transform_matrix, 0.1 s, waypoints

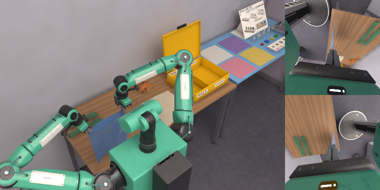R 405 -97 373, 0 -1 -100, -100 1 0, 2. L 400 132 373, 0 -43 -90, 100 0 0, 2. Base. Camera -563 489 1519, 59 -44 -67, -61 -79 -1
right matrix: -0.007 -1.000 0.004 0.405 -1.000 0.007 -0.006 -0.097 0.006 -0.004 -1.000 0.373; gripper: 0.002
left matrix: -0.003 1.000 0.002 0.400 0.903 0.004 -0.430 0.132 -0.430 0.001 -0.903 0.373; gripper: 0.002
base: 0.000 0.000 0.000

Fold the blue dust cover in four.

right matrix: -0.007 -1.000 0.003 0.405 -1.000 0.007 -0.004 -0.098 0.004 -0.003 -1.000 0.373; gripper: 0.000
left matrix: -0.005 1.000 0.001 0.400 0.904 0.005 -0.428 0.132 -0.428 -0.001 -0.904 0.373; gripper: 0.000
